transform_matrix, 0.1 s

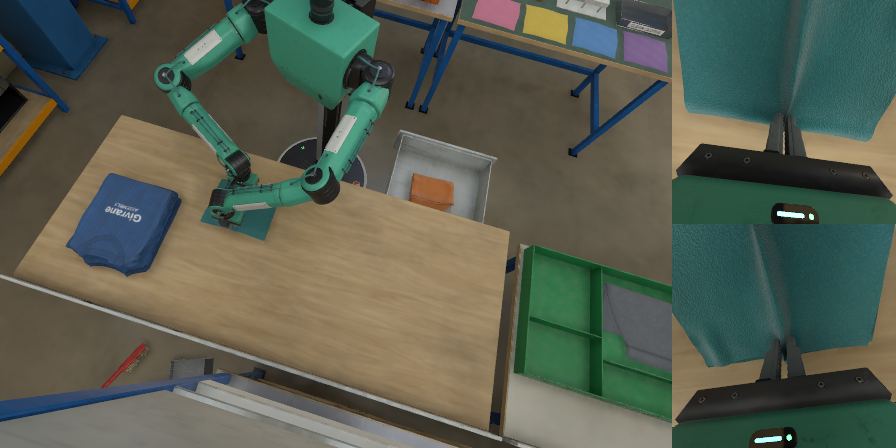R 515 -11 833, 0 0 -100, 35 -94 0, 8. L 662 46 831, 1 -1 -100, -36 93 -1, 4. Base. Camera 881 600 2123, -34 -17 -93, -60 80 8
right matrix: 0.936 0.352 0.003 0.515 0.352 -0.936 -0.004 -0.011 0.001 0.005 -1.000 0.833; gripper: 0.008
left matrix: -0.932 -0.361 0.006 0.662 -0.361 0.932 -0.007 0.046 -0.003 -0.009 -1.000 0.831; gripper: 0.004
base: 0.000 0.000 0.000

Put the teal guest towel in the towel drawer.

right matrix: 0.936 0.351 0.001 0.514 0.351 -0.936 -0.005 -0.012 -0.001 0.005 -1.000 0.857; gripper: 0.006
left matrix: -0.932 -0.362 0.005 0.661 -0.362 0.932 -0.005 0.047 -0.003 -0.007 -1.000 0.855; gripper: 0.000
